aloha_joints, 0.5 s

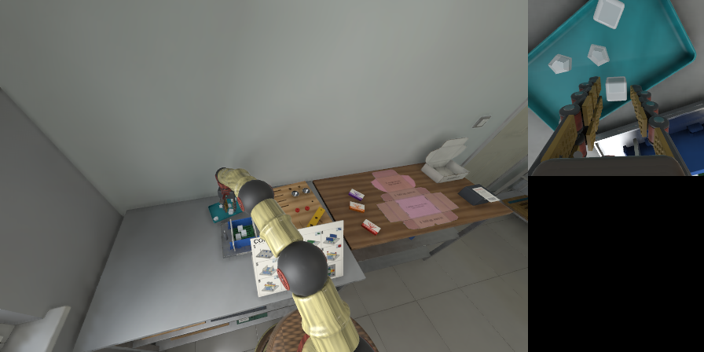R joints -24 58 18 49 0 54 35, 747 319 912, -1 0 -100, -20 -98 0, 37. Torso joints 338. Base. Camera 63 188 1833, 71 -8 -70, -10 -99 0
[-0.417, 1.011, 0.320, 0.857, 0.006, 0.950, 0.618, 0.28, 0.338, 0.000, 0.000, 0.000]

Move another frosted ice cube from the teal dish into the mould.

[-0.417, 1.023, 0.322, 0.852, 0.005, 0.942, 0.619, 0.17, 0.338, 0.000, 0.000, 0.000]
